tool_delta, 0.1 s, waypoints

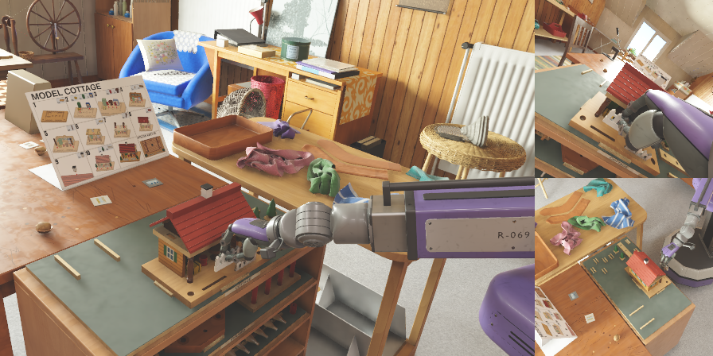R -13 584 800, -28 95 13, -71 -29 64, 1, tips 18 54 115, 24 70 123, 7 70 124, -8 31 79, -18 32 70. Base. Camera 692, 5 43 90, 99 -10 0

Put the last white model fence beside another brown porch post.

R506497547500500499499t501505497i500497499m500497499r500500500l501500500 B500500500
